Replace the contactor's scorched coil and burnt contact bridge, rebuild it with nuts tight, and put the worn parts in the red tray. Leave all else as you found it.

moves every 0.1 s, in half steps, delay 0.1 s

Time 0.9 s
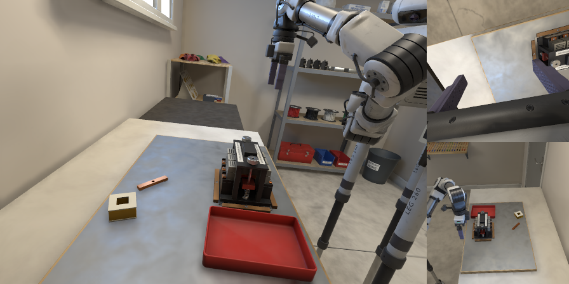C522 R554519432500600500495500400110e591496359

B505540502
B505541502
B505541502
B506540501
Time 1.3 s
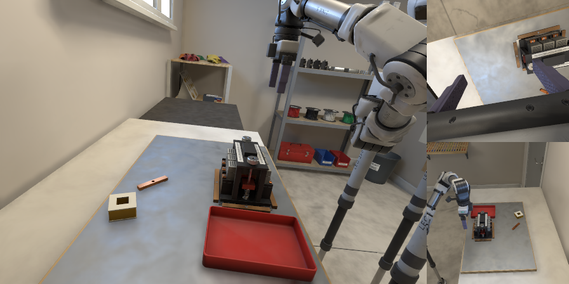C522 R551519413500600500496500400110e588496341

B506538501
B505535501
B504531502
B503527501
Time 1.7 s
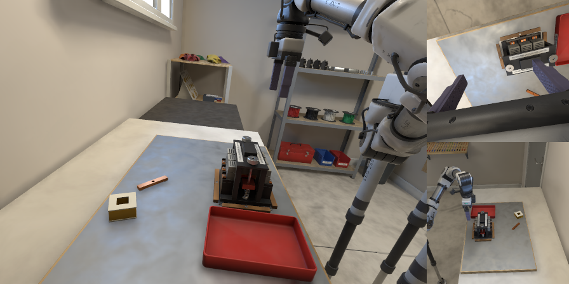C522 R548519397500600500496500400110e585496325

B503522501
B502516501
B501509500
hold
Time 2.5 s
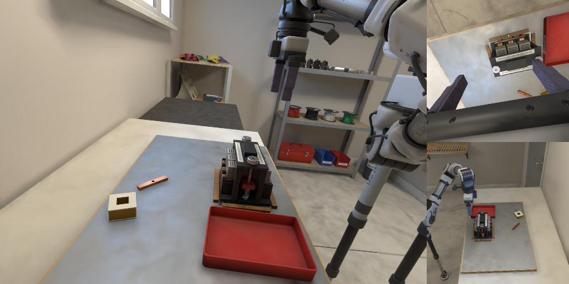C522 R546519388500600500497500400110e583496314

R477504512500512500460
R455512522500524500460
R443540530500540500500
R443564530500550500500
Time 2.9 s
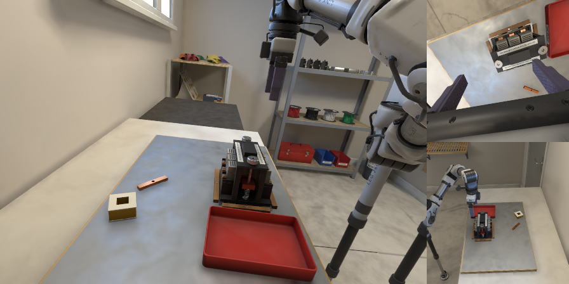C522 R540522391500600500484500401102e578497316

R461570520500546500460e456548507
R481560509501534503460
R495542502501522503467
R500528500500512500500
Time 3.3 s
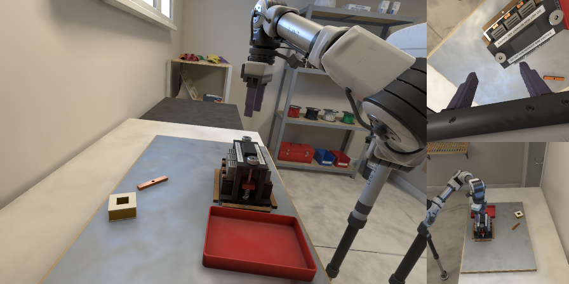C522 R533535395500600500455500411063e568507318

R500514500500506500500
R500504500
hold
hold
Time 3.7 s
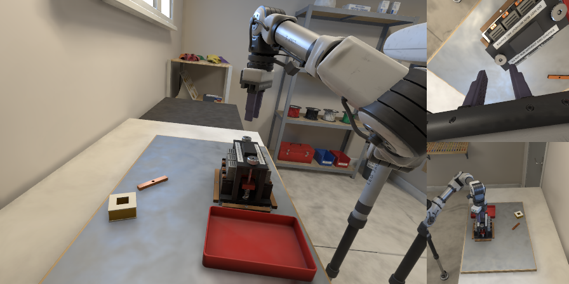C522 R533538395500600500451500413037e567510317

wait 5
R497514497
R495528496
R495544496
R496554494
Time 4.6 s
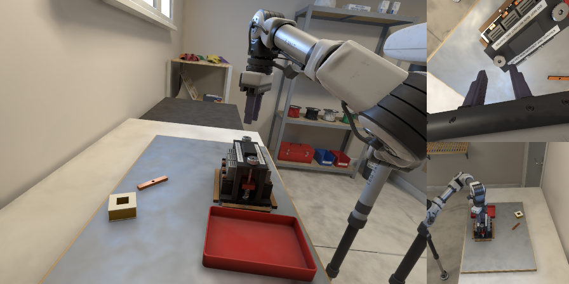C522 R532541394500600500451500413037e567512317

R497552497
R498544499
R500532500
R501522498
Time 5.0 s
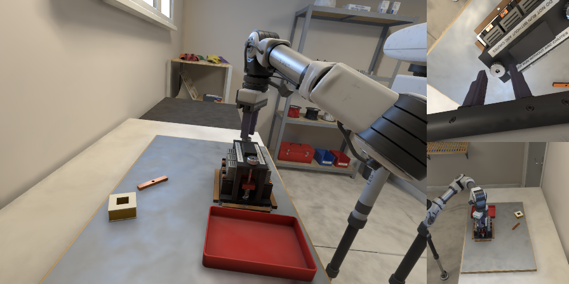C522 R532553393500600500451500413037e567518314

R501510498
R500502500
hold
R500500500500500500475
hold
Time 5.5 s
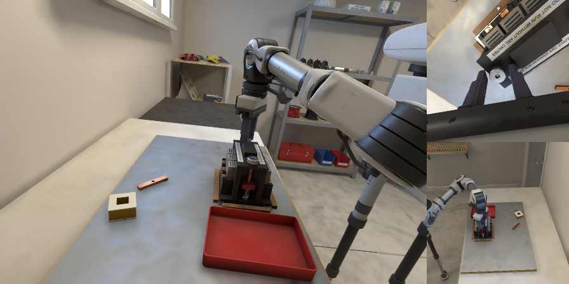C522 R532555393500600500451500413037e567519314

hold
hold
hold
hold
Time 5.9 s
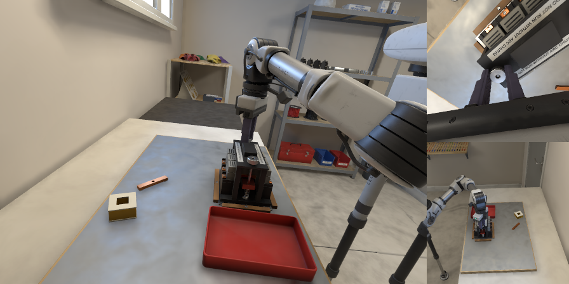C522 R532555394500600500451500413024e567519314

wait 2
R498500499500452500500
R498500499500404500500e524450500
R498500499500386500500
R499500497500384500500
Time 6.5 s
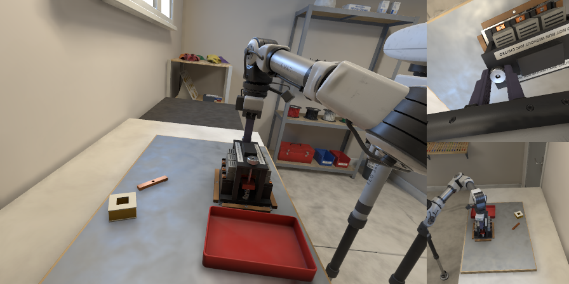C522 R532555394500600500504500400024e570511314

R499500497498384499500e514472502
R499500497498384499500e499498502
R499500497500384500500e503498499
R499500497500384500500e500500500
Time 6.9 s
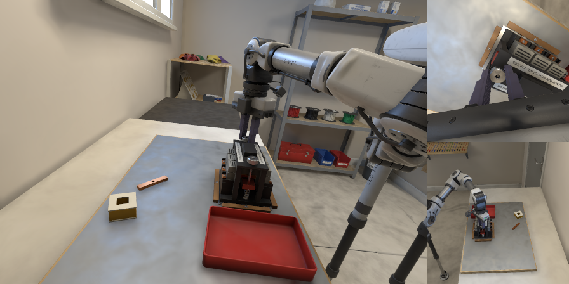C522 R532555394500600500571500430024e572508314

R499500497498384499500e502494501
R499500497500384500500e502498501
R499500497500384500500e498506499
R499500497500384500500e502498501
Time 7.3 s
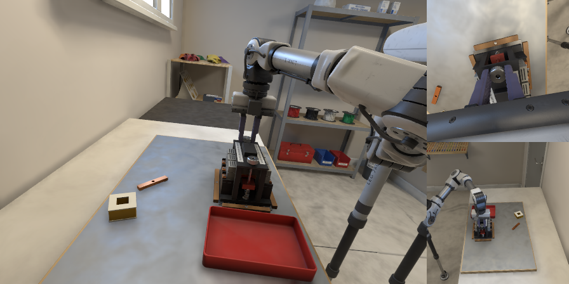C522 R532555394500600500600500507024e572507314

R499500497500384500500e500500500
R499500497500382500500e502496501
R501500498500384500500e503496499
R501500498500384500500e496508498
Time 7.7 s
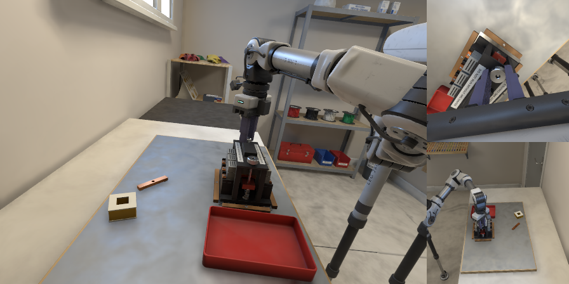C522 R532555394500600500551500586024e572507314

R501500498500384500500e500500500
R501500498500384500500e503498499
R501500498500386500500e499506497
R501500498500386500500e503498499
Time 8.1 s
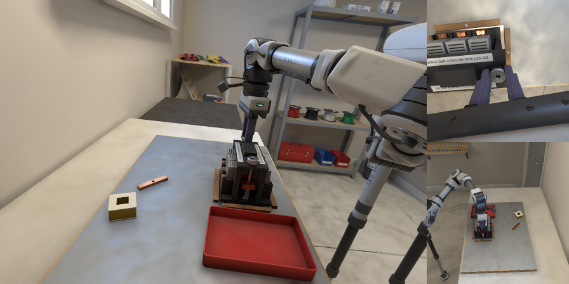C522 R532554394500600500478500597024e572507314

R501500498500384500500e500500500
R501500498500384500500e503498499
R501500498500386500500e503496499
R501500498500394500510
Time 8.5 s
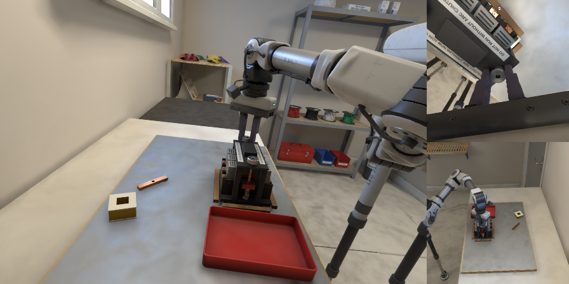C522 R532554393500600500407500537024e572507314

R500500500500432500500e512480503
hold
hold
hold
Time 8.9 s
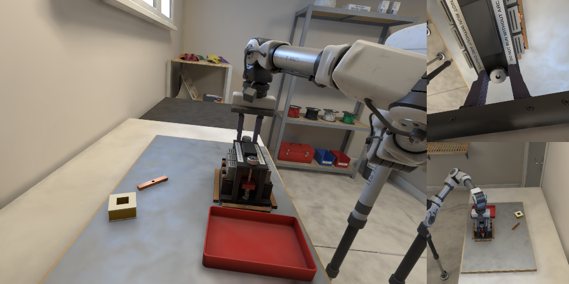C522 R532555393500600500400500508034e574505315

hold
R500500500500500500500
R500500500500508500500
R500500500500550500500
R500500500500594500500
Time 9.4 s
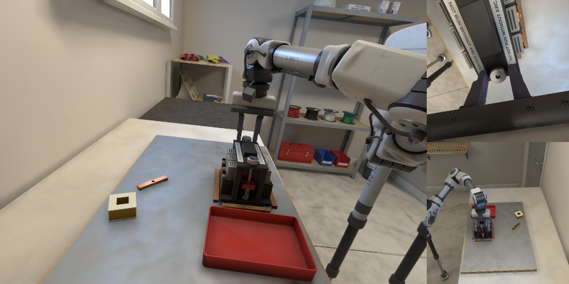C522 R532554393500600500401500515034e574505315

R500500500500614500500
R500500500500618500500
R500500500500620500500e485528500
R500500500500620500500e493512501
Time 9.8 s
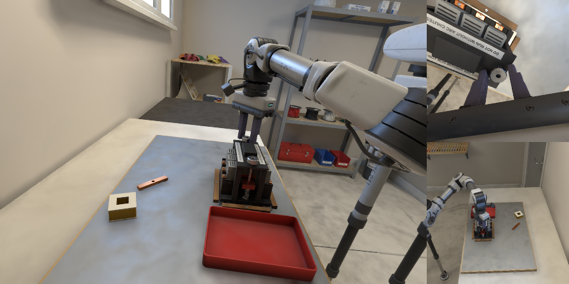C522 R532554393500600500455500590034e568516314

R500500500500620500500e497504501
R500500500500620500500e504492500
R500500500500618500500e500498500
R500500500500618500500e500500500
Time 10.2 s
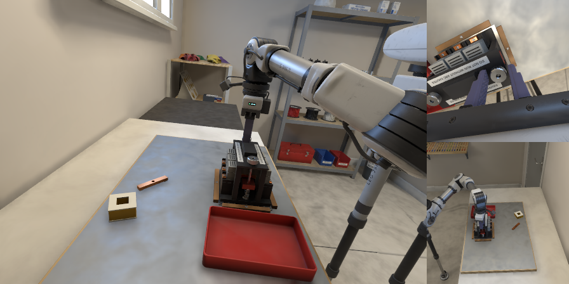C522 R532554393500600500532500595034e568515314

R500502500500620500500e500500500
R500500500500620500500e501502498
R500500500500620500500e500500500
R500500500500618500500e497506501
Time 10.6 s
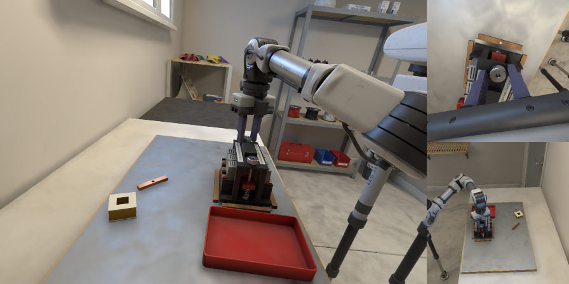C522 R532555393500600500597500524034e568516314

R500500500500618500500e500500500
R500500500500620500500e499500502
R500500500498620499500e497500503
R500500500498620499500e502492501
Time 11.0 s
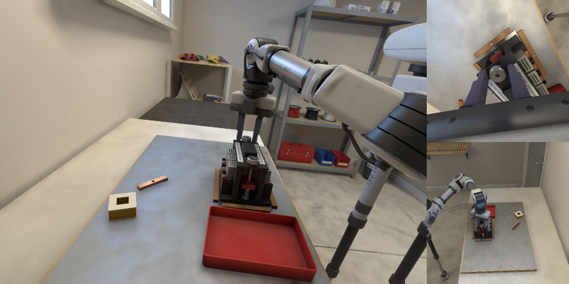C522 R532554393500600500586500449034e568516314

R500500500500620500500e499500502
R502500501500618500500e503498499
R500500500501618498500e502496501
R500500500500620500500e497504501
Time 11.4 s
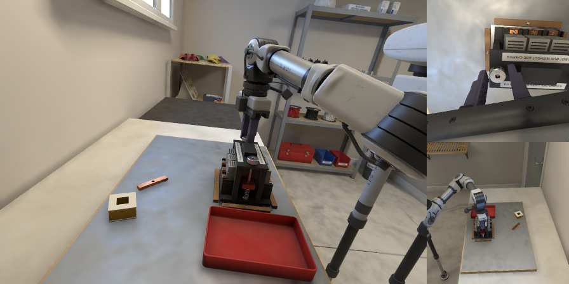C522 R532555394500600500515500401034e568516314

R500500500500620500500e500500500
R500500500500612500478e497504501
R500500500500570500500
hold
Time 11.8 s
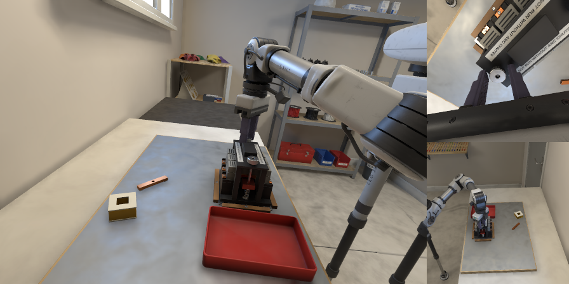C522 R532554393500600500435500424034e567517314

R500500500
R500500500500500500500
hold
R500500500500492500490
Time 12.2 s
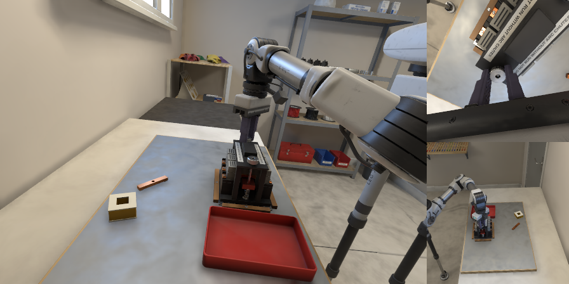C522 R532555394500600500434500425024e567517314

R500500500500450500490
R500500500500406500500e523452502
R500500500500386500500
R500500500500382500500e518464504
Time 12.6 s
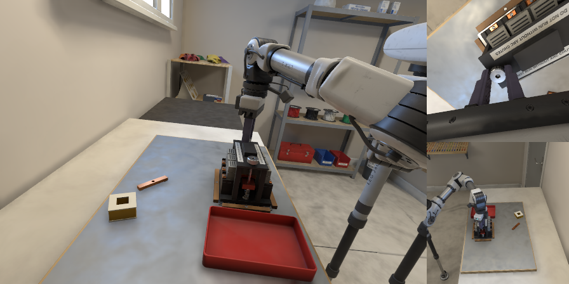C522 R532554394500600500485500401024e571509314

R500500500500380500500e508484501
R500500500500380500500e502498501
R500500500500380500500e496508498
R500500500500380500500e502496501
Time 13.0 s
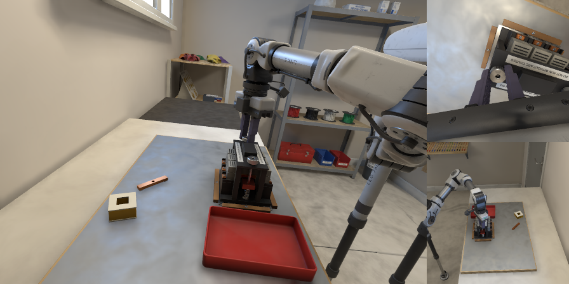C522 R532554394500600500568500427024e572508314

R501500498500380500500e502496501
R501500498500380500500e498506499
R501500498500382500500e502498501
R501500498500382500500e500500500
